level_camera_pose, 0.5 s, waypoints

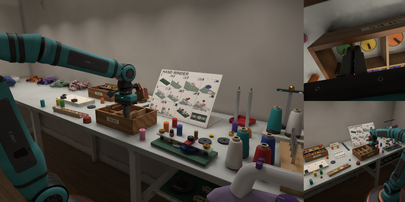R -129 348 964, 0 100 0, -79 0 61, 4. Base. Camera 1220, 0 26 96, 100 1 0
R468587491500600500421500561004 B500500500

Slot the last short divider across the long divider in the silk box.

R468593491500600500421500561000
